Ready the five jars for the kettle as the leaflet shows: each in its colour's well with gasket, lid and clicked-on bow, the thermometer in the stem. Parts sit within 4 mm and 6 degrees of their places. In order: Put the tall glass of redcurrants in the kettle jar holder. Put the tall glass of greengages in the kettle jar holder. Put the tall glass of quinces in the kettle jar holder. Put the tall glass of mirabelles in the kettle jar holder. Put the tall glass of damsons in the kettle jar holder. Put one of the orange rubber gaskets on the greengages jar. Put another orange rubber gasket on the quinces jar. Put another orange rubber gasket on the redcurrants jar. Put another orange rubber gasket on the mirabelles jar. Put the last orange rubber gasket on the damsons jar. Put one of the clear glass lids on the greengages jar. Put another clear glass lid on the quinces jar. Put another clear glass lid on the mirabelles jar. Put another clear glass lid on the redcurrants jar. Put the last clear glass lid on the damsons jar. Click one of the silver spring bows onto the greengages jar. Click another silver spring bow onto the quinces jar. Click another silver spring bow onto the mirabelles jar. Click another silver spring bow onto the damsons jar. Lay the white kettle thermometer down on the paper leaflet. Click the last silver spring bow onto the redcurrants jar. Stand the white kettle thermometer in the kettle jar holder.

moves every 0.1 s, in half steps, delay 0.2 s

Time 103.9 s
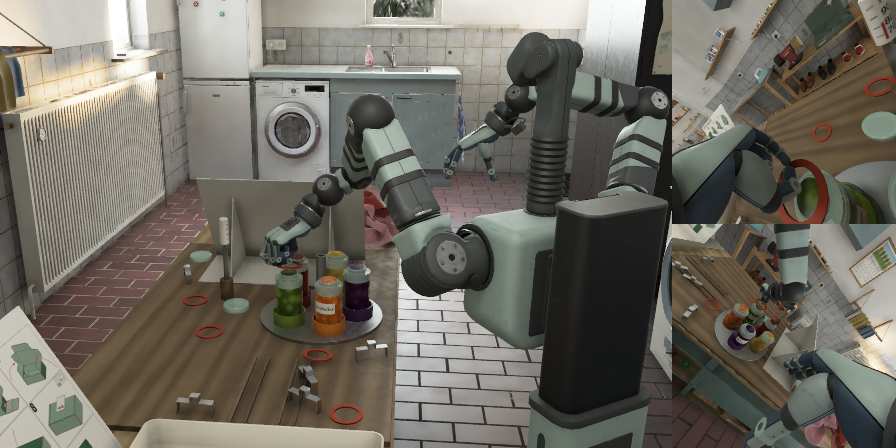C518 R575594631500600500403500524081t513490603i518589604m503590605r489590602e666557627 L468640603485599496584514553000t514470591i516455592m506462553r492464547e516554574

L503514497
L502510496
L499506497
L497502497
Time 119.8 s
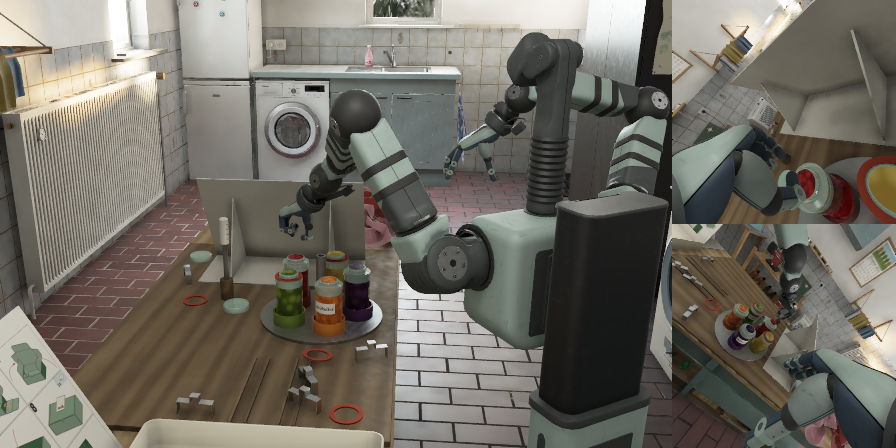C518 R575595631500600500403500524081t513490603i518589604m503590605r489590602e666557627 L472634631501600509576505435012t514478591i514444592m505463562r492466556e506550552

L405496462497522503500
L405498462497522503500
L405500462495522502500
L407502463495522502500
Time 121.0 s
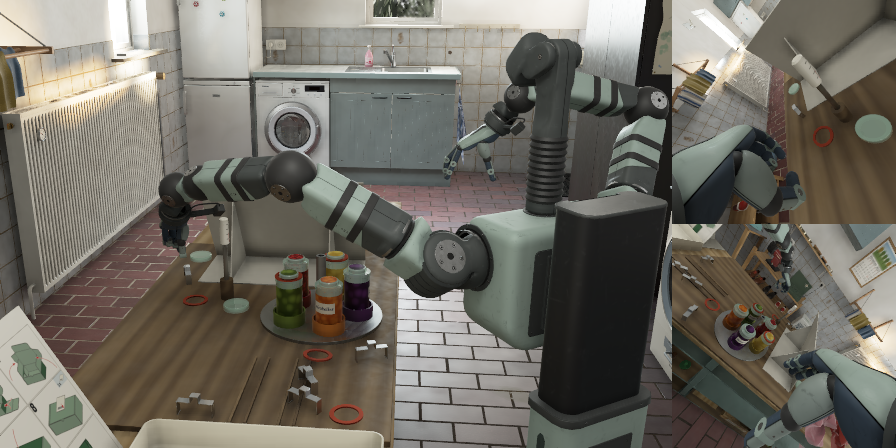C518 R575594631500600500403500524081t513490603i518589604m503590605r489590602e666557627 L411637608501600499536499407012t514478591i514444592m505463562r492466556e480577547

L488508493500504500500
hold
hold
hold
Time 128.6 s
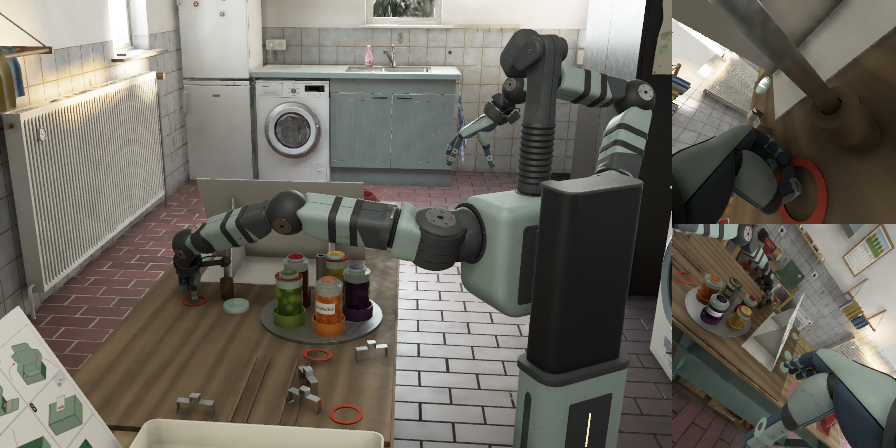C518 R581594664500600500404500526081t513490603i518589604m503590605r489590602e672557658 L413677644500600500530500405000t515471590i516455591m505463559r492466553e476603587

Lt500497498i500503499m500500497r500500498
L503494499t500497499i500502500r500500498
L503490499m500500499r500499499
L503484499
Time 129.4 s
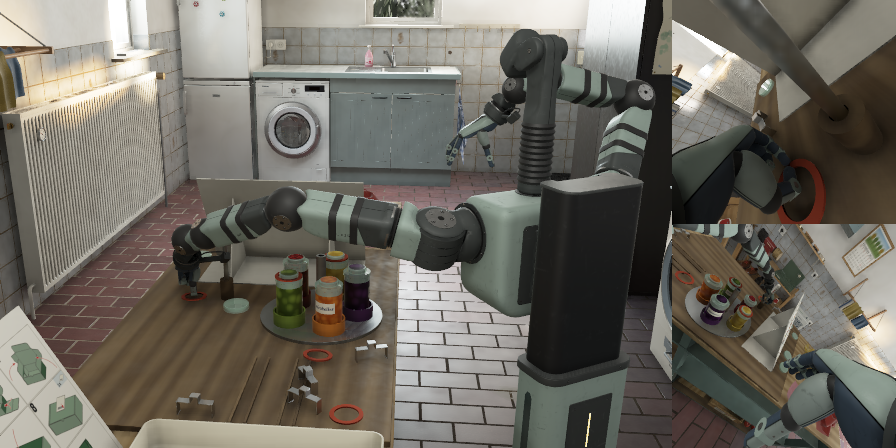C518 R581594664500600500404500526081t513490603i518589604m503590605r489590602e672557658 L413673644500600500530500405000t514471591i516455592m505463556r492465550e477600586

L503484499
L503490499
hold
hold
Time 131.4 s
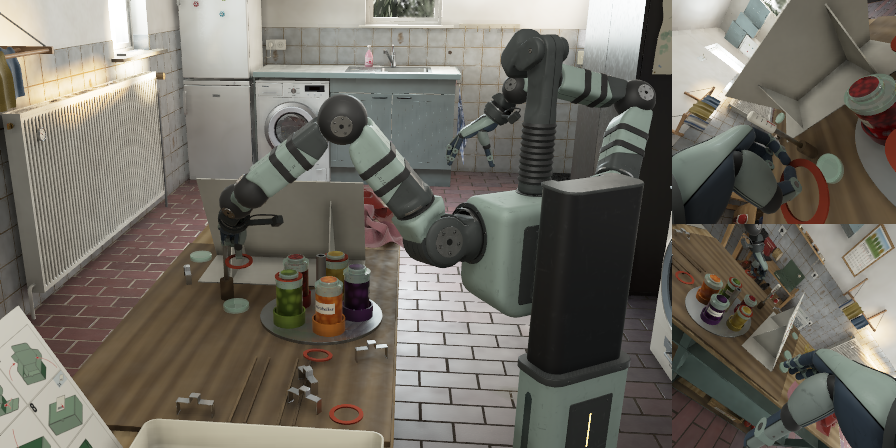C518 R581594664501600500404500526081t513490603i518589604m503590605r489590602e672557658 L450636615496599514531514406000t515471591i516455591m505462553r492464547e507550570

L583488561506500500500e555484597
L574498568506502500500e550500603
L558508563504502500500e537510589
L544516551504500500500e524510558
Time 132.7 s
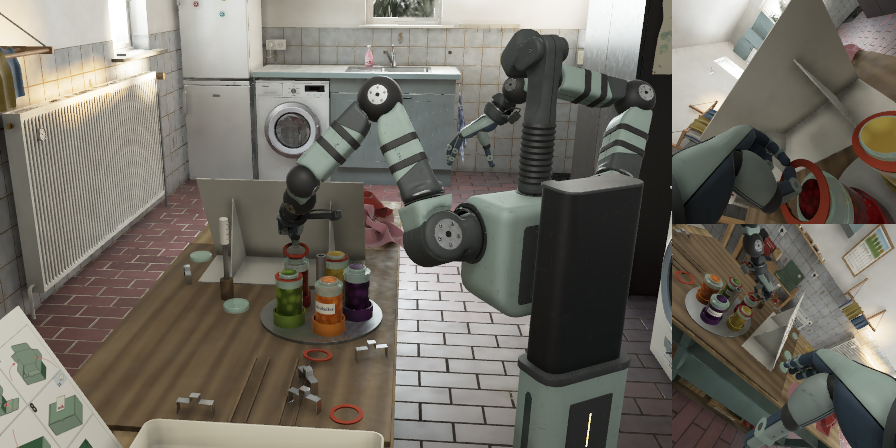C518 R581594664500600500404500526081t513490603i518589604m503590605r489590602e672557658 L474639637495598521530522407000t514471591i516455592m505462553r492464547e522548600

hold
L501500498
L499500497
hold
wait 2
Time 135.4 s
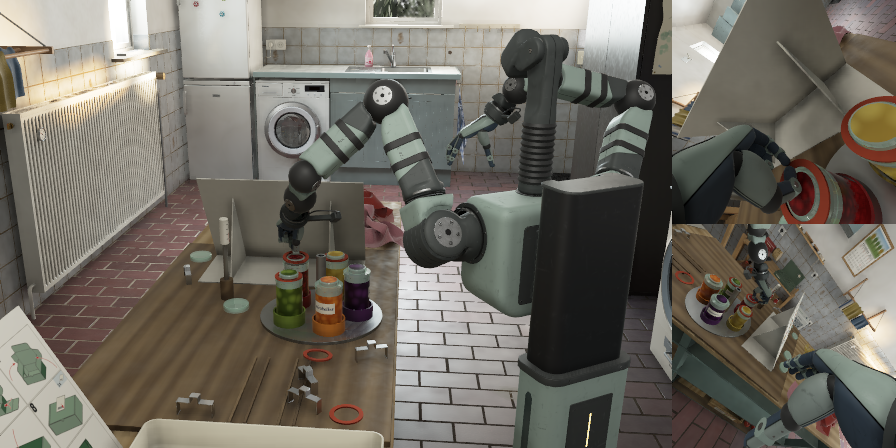C518 R581594664500600500404500526081t513490603i518589604m503590605r489590602e672557658 L474644637495600507531508405000t514471591i516455592m505462553r492464547e525550607

hold
Lt500502500i499498500
Lt500504500i499494500m500500503r500501503
Lt500507500i499491500m500501505r500501504
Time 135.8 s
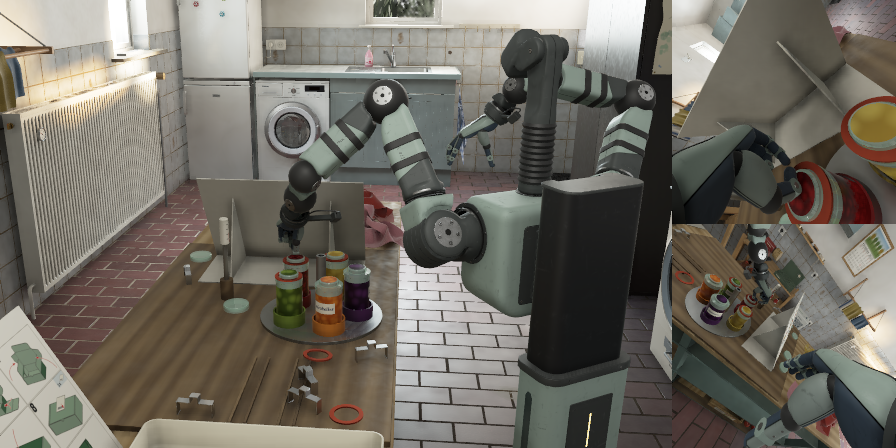C518 R581594664500600500404500526081t513490603i518589604m503590605r489590602e672557658 L474644637495600507531508405001t514472591i516454592m505462553r492464547e525550607

Li499491500m500501503r500501504
Lt500503499m500501505r500501505
Lm500500505
L501492498r500501503
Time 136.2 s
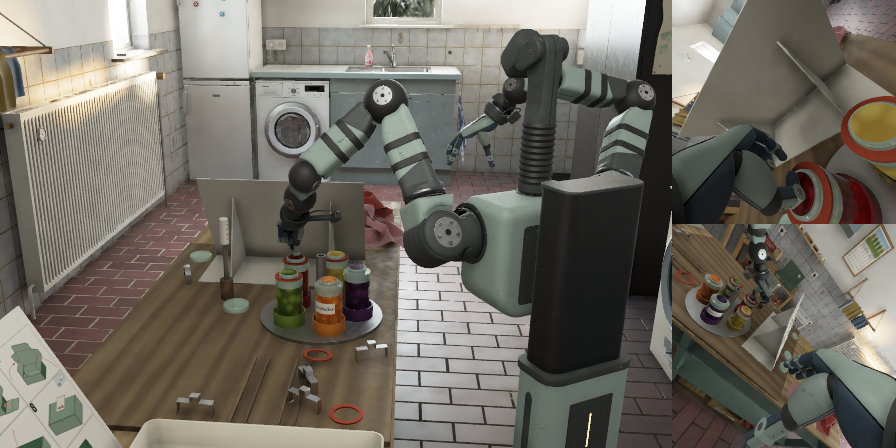C518 R581594664500600500404500526081t513490603i518589604m503590605r489590602e672557658 L474644637495600507531508405011t514478591i515445592m505463557r492465552e525550607

L501482498
L500468496500498500500m500500501r500500501
L496452488500494500500
L486450466498488499500
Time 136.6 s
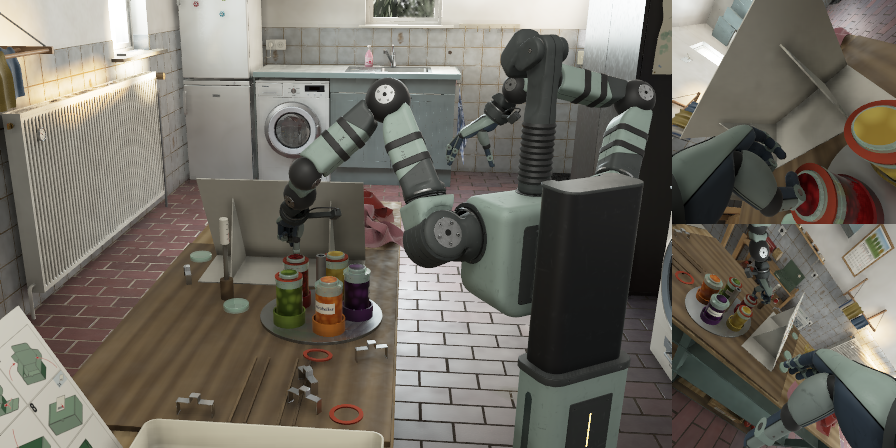C518 R581595664500600500404500526081t513490603i518589604m503590605r489590602e672557658 L474641637496600507531508405011t514478590i514444592m505463562r492466555e528549606

L471460440498480499500
L459478422499476497500
L455498412499476497500e472496473
L451512410498476499500
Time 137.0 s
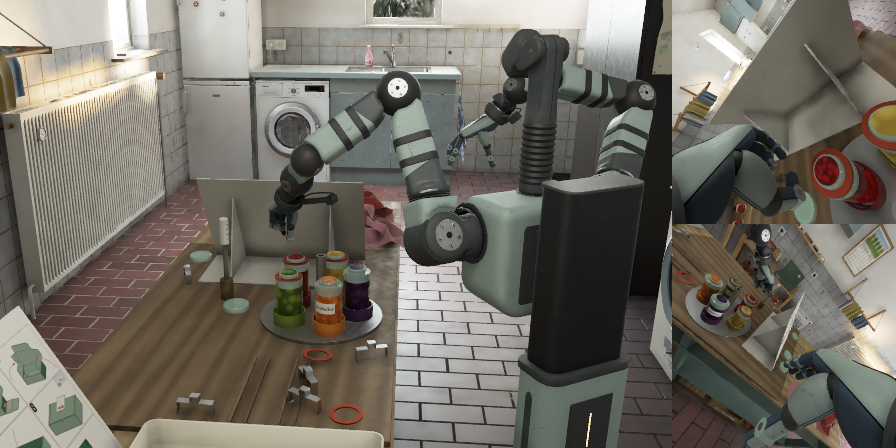C518 R582594664500600500404500526081t513490603i518589604m503590605r489590602e672557658 L468632626496600505544506410011t514478590i514444592m505463562r492466555e530545599

L453522411498476499500
L455526412498478499500e448514480
L456528414499480497500e444522489
L456530414498480499500e443522481
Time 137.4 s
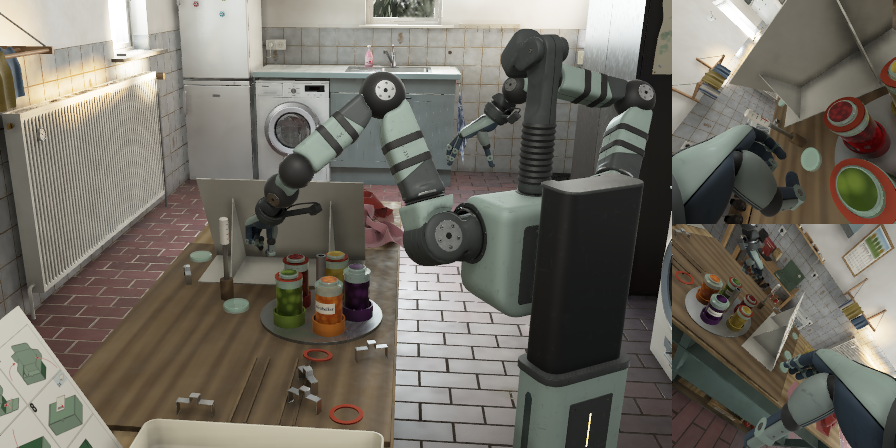C518 R581594664500600500404500526081t513490603i518589604m503590605r489590602e672557658 L458637606496600503559505419011t514478590i514444592m505463562r492466555e520546593

L456532414498478499500
L456532414498478499500
L456532414498480499500
L457534417499480497500
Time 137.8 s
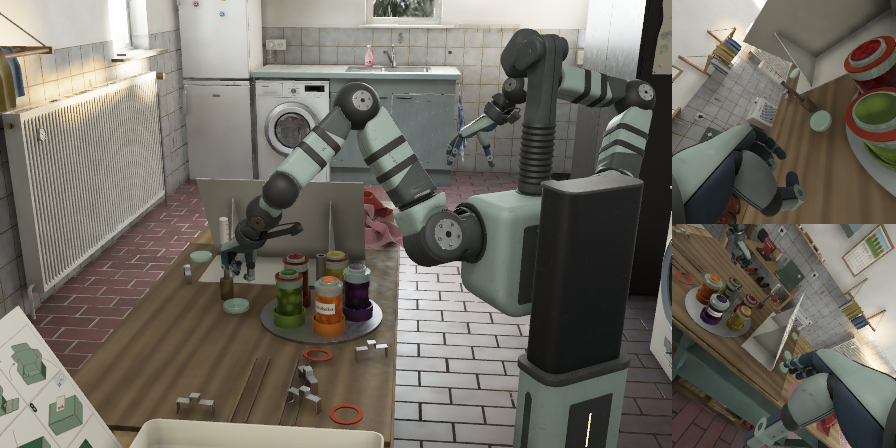C518 R581594664500600500404500526081t513490603i518589604m503590605r489590602e672557658 L448644587497600501571503430011t514478590i514444592m505463562r492466555e507551586

L457536417499480497500
L458538419500480500500e451542467
L459538422500480500500e449548477
L465536429498482499500e459544474
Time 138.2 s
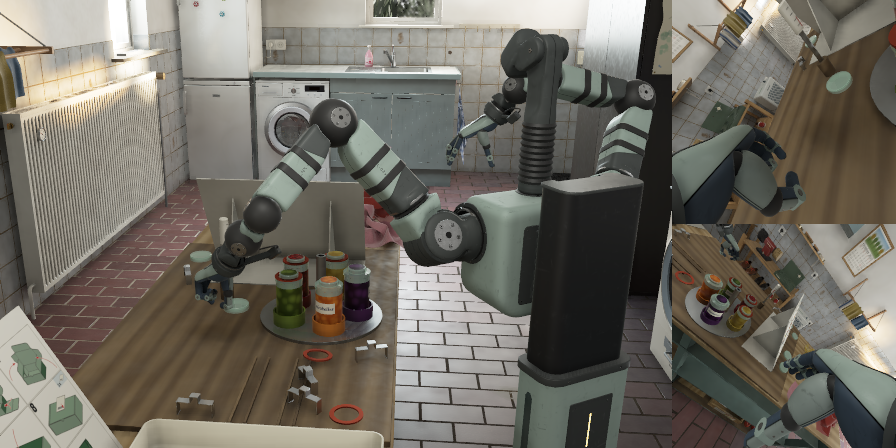C518 R581594664500600500404500526081t513490603i518589604m503590605r489590602e672557658 L438652569499600501581501442011t514478590i514444592m505463562r492466555e496559576

L471532440498484499500
L481526457500488500500
L490520476500492500500
L496512490
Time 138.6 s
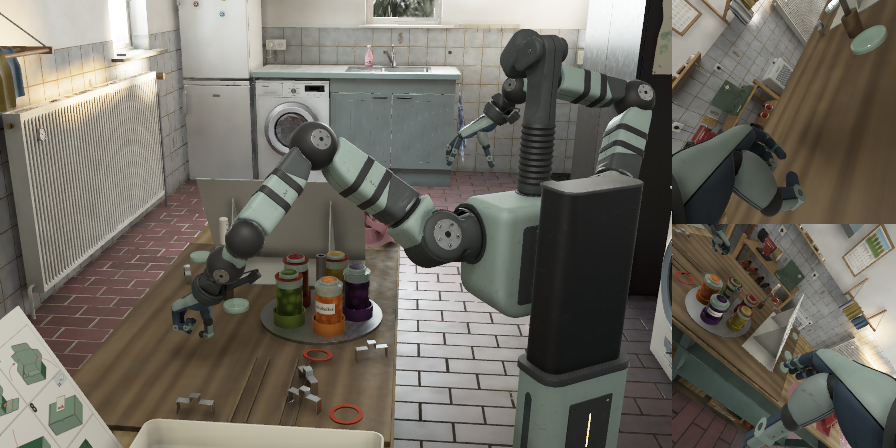C518 R581594664500600500404500526081t513490603i518589604m503590605r489590602e672557658 L431660556500600500587500451011t514478590i514444592m505463562r492466555e489567570

L500504496499498502500
hold
hold
hold
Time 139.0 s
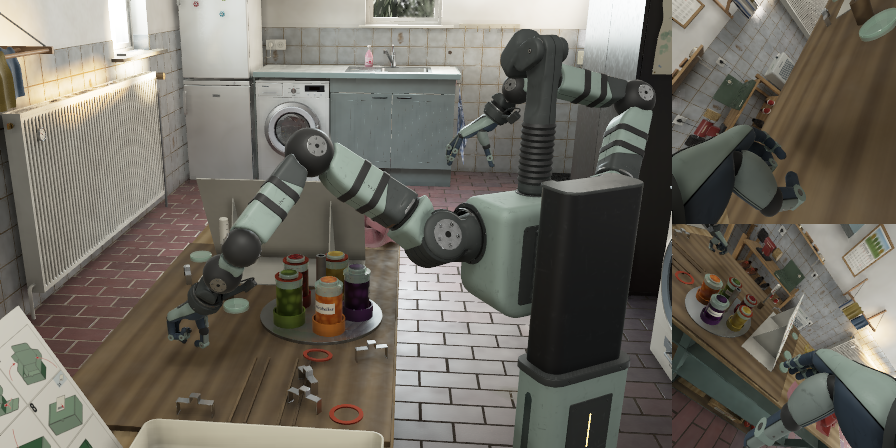C518 R581594664500600500404500526081t513490603i518589604m503590605r489590602e672557658 L430662554499600500588500453011t514478590i514444592m505463562r492466555e488568569

hold
hold
L504498502
hold
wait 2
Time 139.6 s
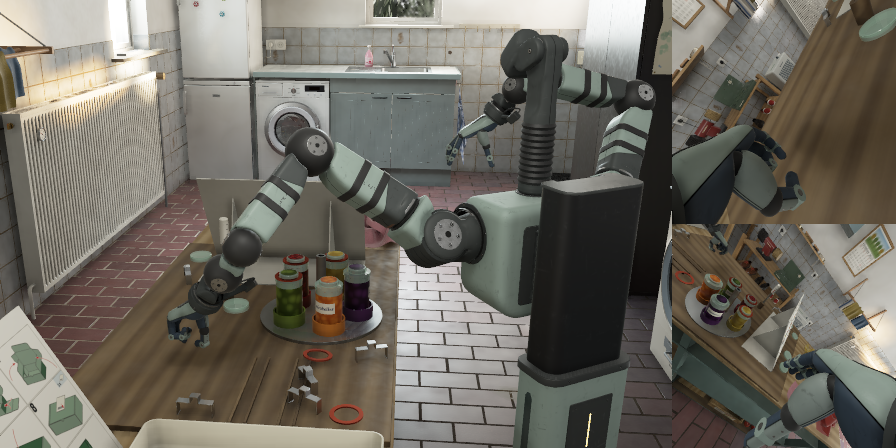C518 R581594664500600500404500526081t513490603i518589604m503590605r489590602e672557658 L430662555499600500588500453011t514478590i514444592m505463562r492466555e488568569

B501498501
B504490505
B509479512
B514469518
B518460522
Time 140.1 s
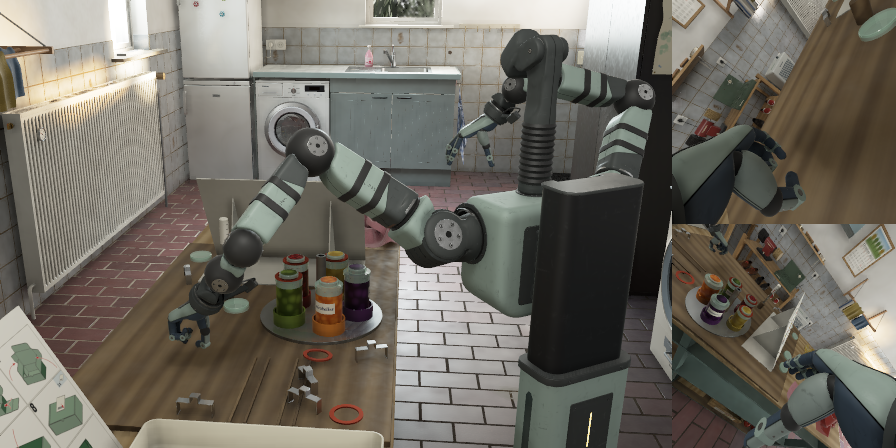C518 R581594665501600501403501525081t513490603i518589604m503590605r489590602e674557663 L432662554500600500589500454011t514478590i514444592m505463562r492466555e492568571

B521452526
B524446530
B525443532
B526442533
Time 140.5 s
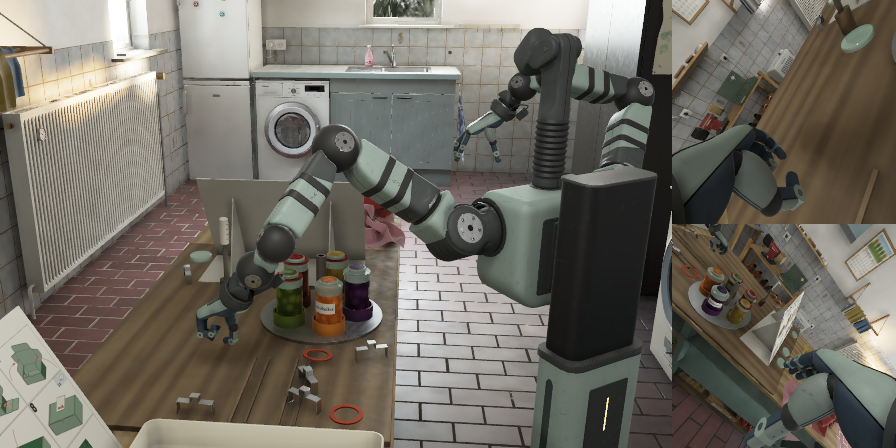C518 R589595680500600500402500518081t513490603i518589604m503590605r489590602e682557685 L448661558499600500592500461011t514478590i514444592m505463562r492466555e507568579

B526442533
B525444531
B523449528
B520455525
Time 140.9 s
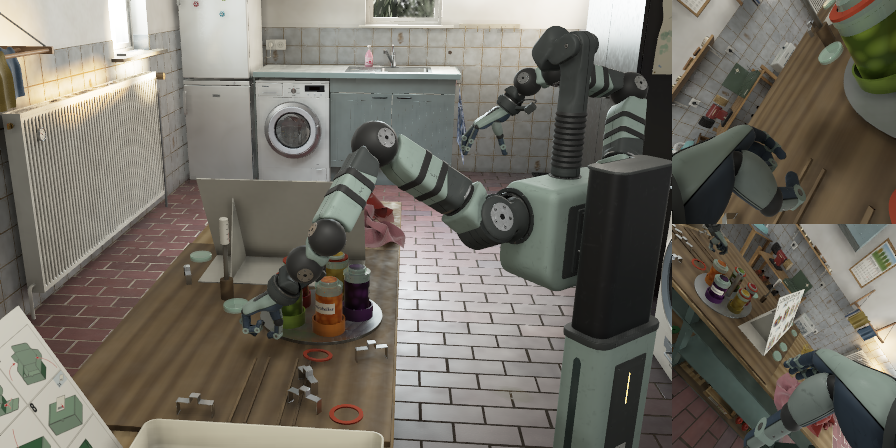C518 R597595700500600500400500508081t513490603i518589604m503590605r489590602e688557713 L469662564499600499596500470011t514478590i514444592m505463562r492466555e526568590

B516463521
B512472516
B508483510
B503493504
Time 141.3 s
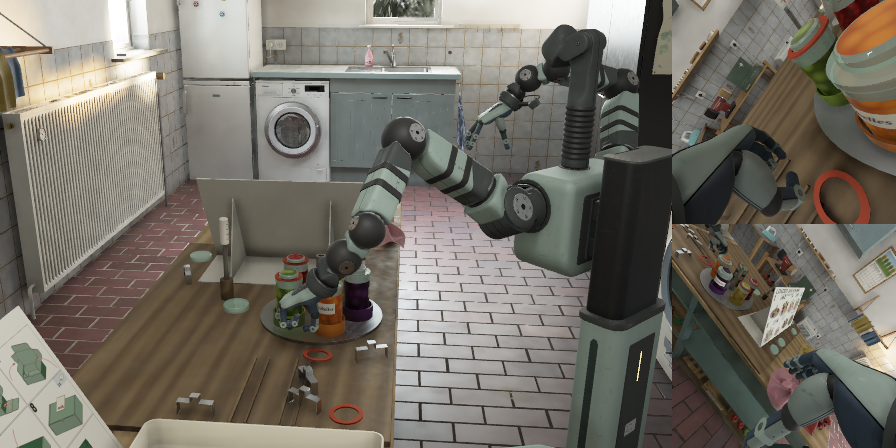C518 R602595715500600500400500501081t513490603i518589604m503590605r489590602e691557733 L484661570499600499597501477011t514478590i514444592m505463562r492466555e537568599

hold
hold
hold
hold
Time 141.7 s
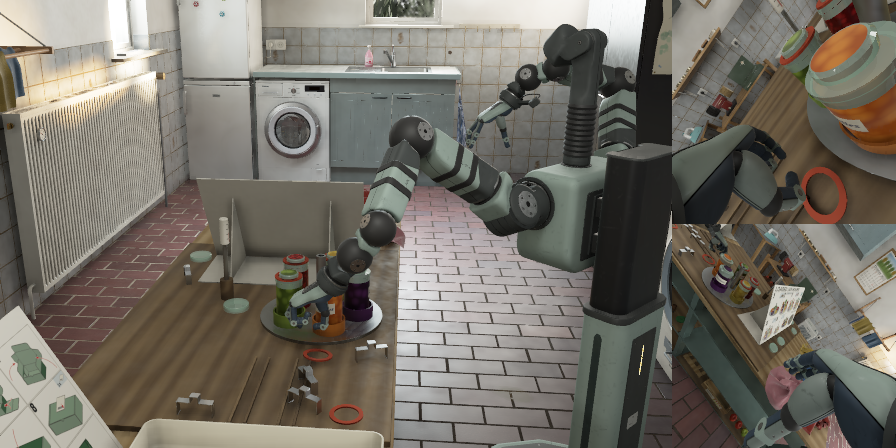C518 R602594716500600500400500500081t513490603i518589604m503590605r489590602e692557735 L486662571499600500598500479011t514478590i514444592m505463562r492466555e538568600

hold
L502490501
L501488498
R503498497 L497502501
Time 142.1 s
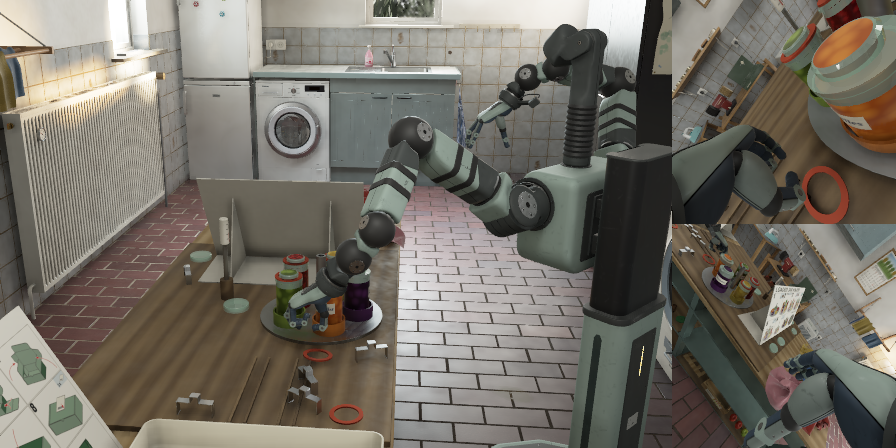C518 R602595717500600500400500500081t513490603i518589604m503590605r489590602e692557735 L486661571500600499598500479011t514478590i514444592m505463562r492466555e538568600

L497518503
L497522503
L499518502
L503510499
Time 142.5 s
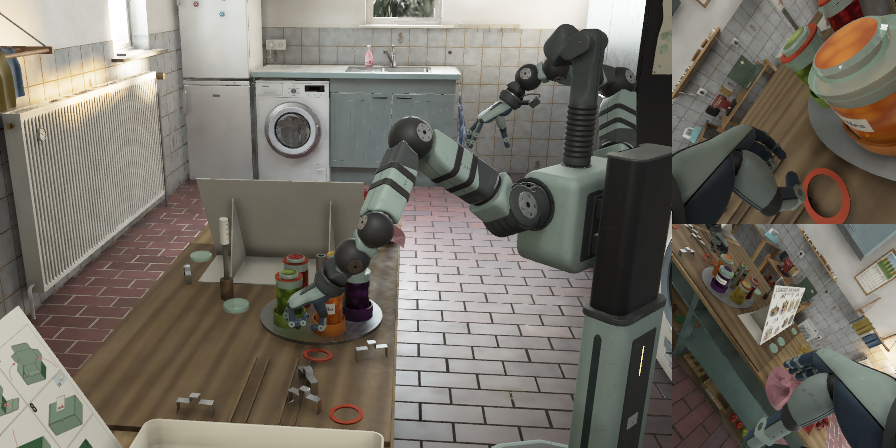C518 R602594716500600500400500500081t513490603i518589604m503590605r489590602e692557735 L485663571500600500598500479011t514478590i514444592m505463562r492466555e537569600

L503504499
hold
hold
hold
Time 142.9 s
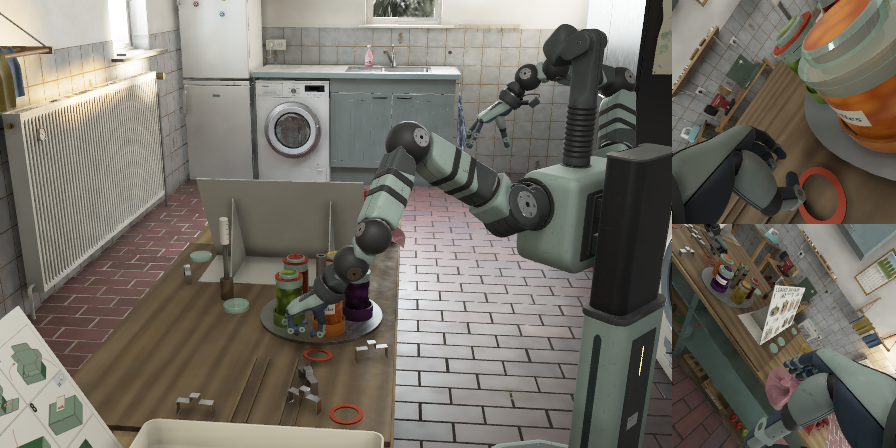C518 R602594716500600500400500500081t513490603i518589604m503590605r489590602e692557735 L485666571500600499598500479011t514478590i514444592m505463562r492466555e537570599

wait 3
L503508497
L506520496499502497500
L504528495
L504532495
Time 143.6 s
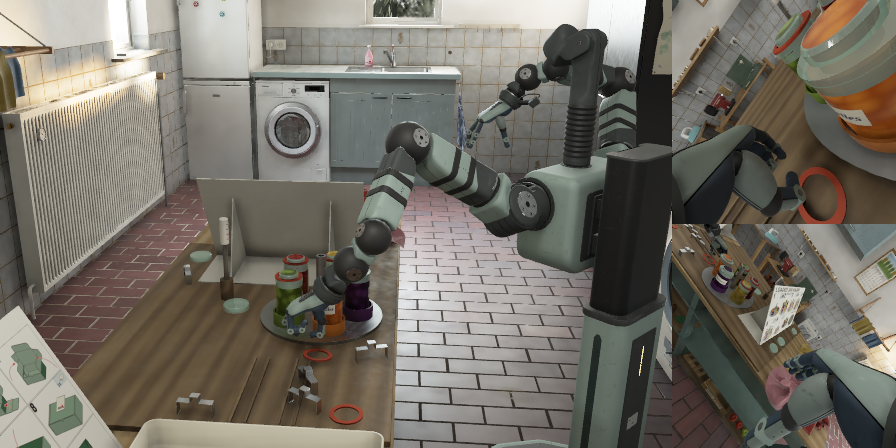C518 R602594716500600500400500500081t513490603i518589604m503590605r489590602e692557735 L485667571500600499598500478011t514478590i514444592m505463562r492466555e536572598

L503528497
L504522500
L503514499
L503510499
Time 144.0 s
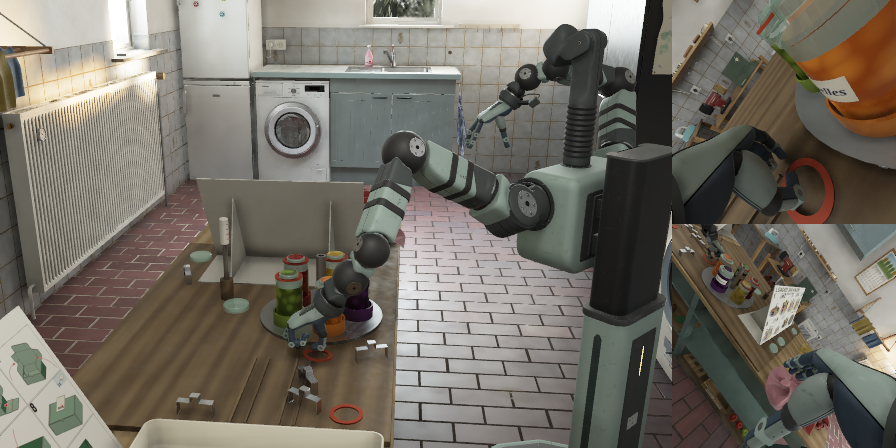C518 R602594716500600500400500500081t513490603i518589604m503590605r489590602e692557735 L485674570501600499597499478011t514478590i514444592m505463562r492466555e534576596

hold
hold
hold
hold
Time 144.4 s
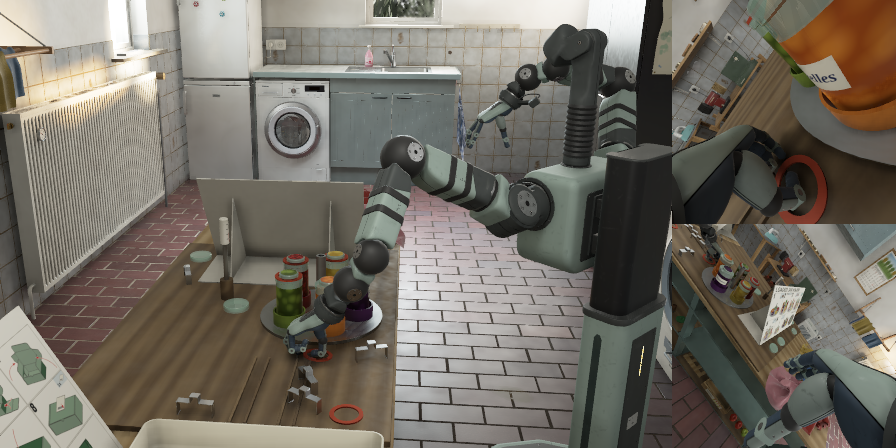C518 R602594716500600500400500500081t513490603i518589604m503590605r489590602e692557735 L485676570501600499597499478011t514478590i514444592m505463562r492466555e534577596

L503500499
L503502499
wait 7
L503502499
hold
L504502500
hold
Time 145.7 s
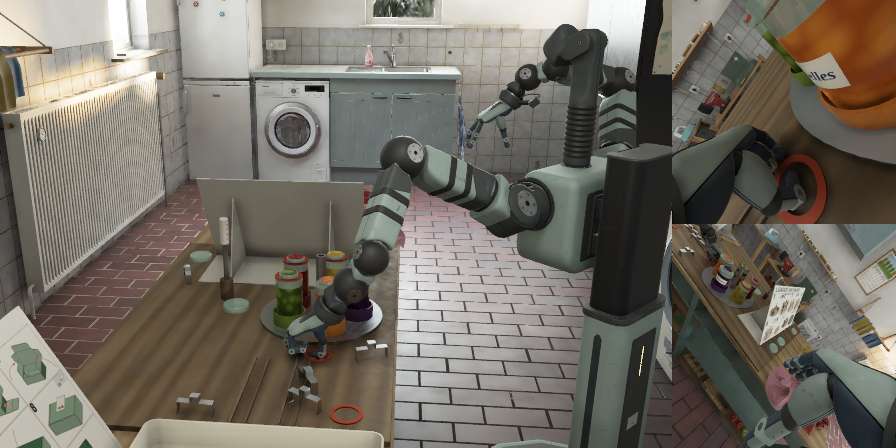C518 R602594716500600500400500500081t513490603i518589604m503590605r489590602e692557735 L485676570501600499597499478011t514478590i515444591m505463562r492466555e534577595

hold
Lt500497500i500503500
Lt500495500i500504500
hold
Li500504501
Li500504501
Lt500499500i500504501
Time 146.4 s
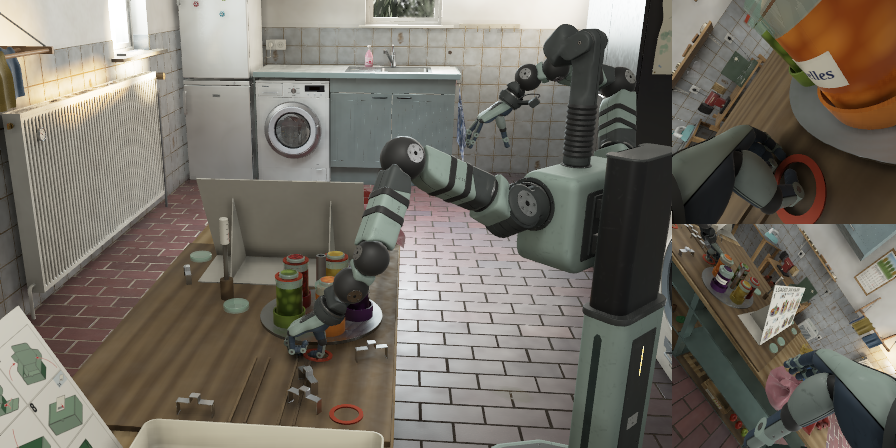C518 R602594716500600500400500500081t513490603i518589604m503590605r489590602e692557735 L485677570501600499597499478006t514474590i515447591m505463562r492466555e534577595

Lt500498500i500504500
L503502499t500498500i500504500
Lt500497500i500504500
Lt500496500i500504501
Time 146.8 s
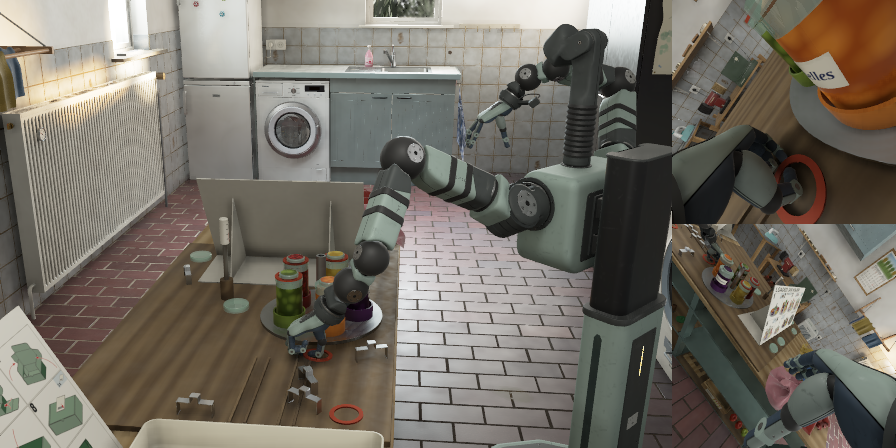C518 R602594716500600500400500500081t513490603i518589604m503590605r489590602e692557735 L485677570501600499597499478002t514472590i515452591m505463562r492466555e534577595

Lt500501500i500499500
Lt501499499i501501499
Lt501496497i501504497m500500497r500500497
hold
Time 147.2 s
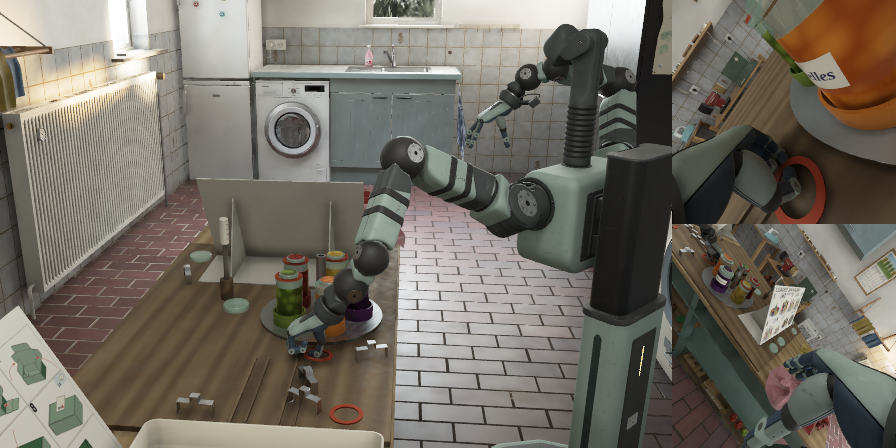C518 R602594716500600500400500500081t513490603i518589604m503590605r489590602e692557735 L485676570501600499597499478000t514471590i516453591m505463562r492466555e534577595

hold
Li500504499m500500497r500500498
Lr500500498
Lt501496499m500500497r500500498
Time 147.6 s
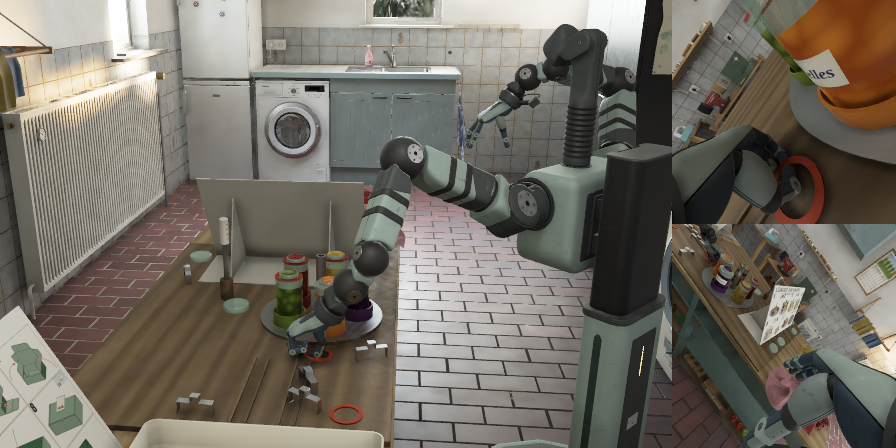C518 R602594716500600500400500500081t513490603i518589604m503590605r489590602e692557735 L485677570501600499597499478000t515470589i516454590m505463559r492466552e534577595

Lm500500497r500500498
L503498499
L503494499t501495498m500500498r500500498
L503488499
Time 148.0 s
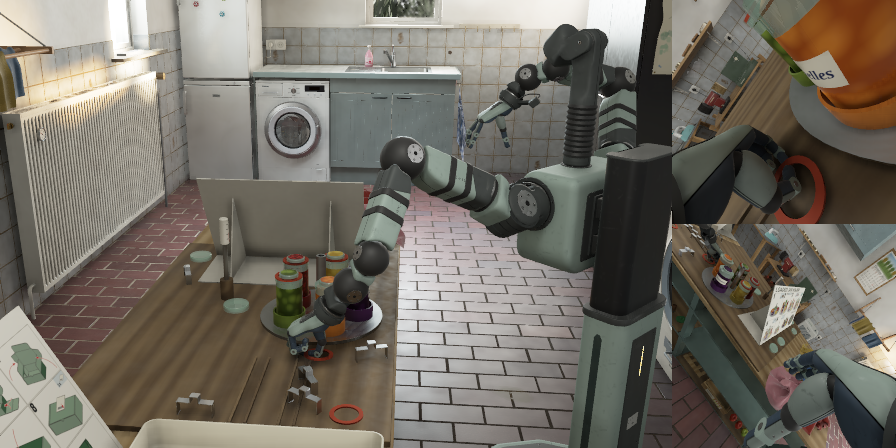C518 R602594716500600500400500500081t513490603i518589604m503590605r489590602e692557735 L485677570501600499597499478000t515470590i516455590m505463555r492466550e534577595

L502482501t500495498i501505498m500499498r500499498
L502480501
L502478501
L503478499
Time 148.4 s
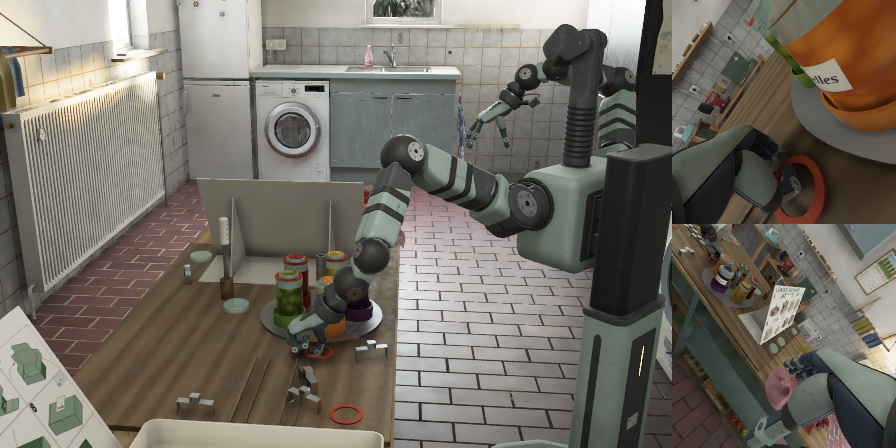C518 R602594716500600500400500500081t513490603i518589604m503590605r489590602e692557735 L485674570501600499597499478000t515469590i516455591m505463553r492465548e534575596

L503482499r499499499
L502488501
hold
hold
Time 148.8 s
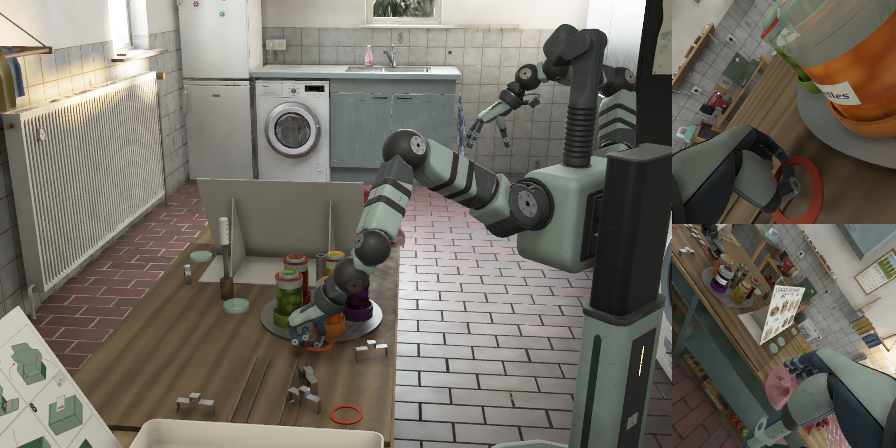C518 R602594716500600500400500500081t513490603i518589604m503590605r489590602e692557735 L485671570501600499597499478000t514469590i516455591m505462553r491464547e535573597

hold
L503486499
L503472499
L504454502501498503500
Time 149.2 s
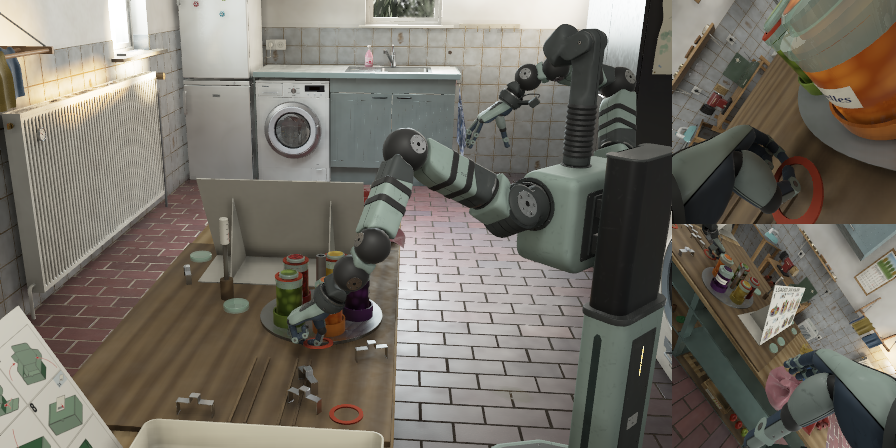C518 R602594716500600500400500500081t513490603i518589604m503590605r489590602e692557735 L485669570501600499597499478000t514469590i516455591m505462553r491464547e536573598

L502438505
L504420510504496502500
L506408518503494503500
L509410534506490507500
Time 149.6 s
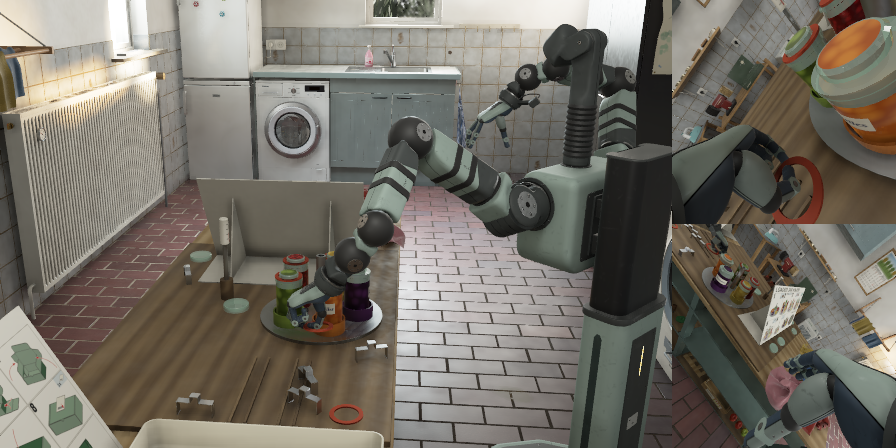C518 R602594716500600500400500500081t513490603i518589604m503590605r489590602e692557735 L485656571500600500598501480000t514469590i516455591m505462553r491464546e540565602

L511420550510486508500
L515442567511482511500e532462574
L517464579512480514500e521478591
L515486573510482513500
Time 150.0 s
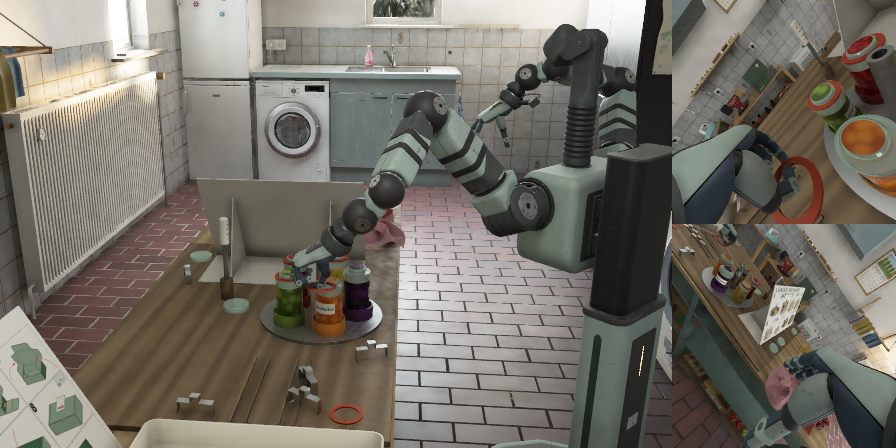C518 R602594716500600500400500500081t513490603i518589604m503590605r489590602e692557735 L487640582492600506599508490000t514469590i516455591m505462553r491464546e548555615

L512502559509486510500
L511512537506490507500
L507514520503494503500
L504510510501496503500
